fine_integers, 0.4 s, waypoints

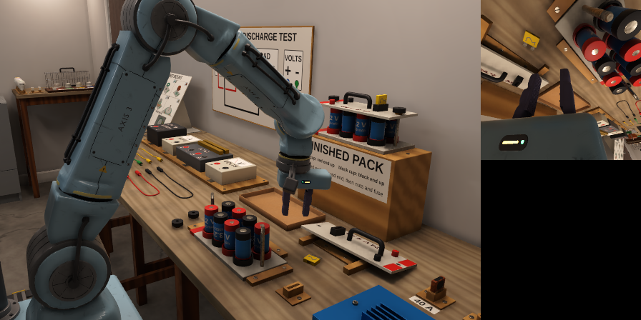R 492 -18 111, -6 3 -100, -88 48 7, 32. Camera -21 -648 467, 51 81 -29, 85 -53 0
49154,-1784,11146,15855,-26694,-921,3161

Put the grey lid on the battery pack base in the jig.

59861,-6843,9158,21087,-21706,-2132,3083
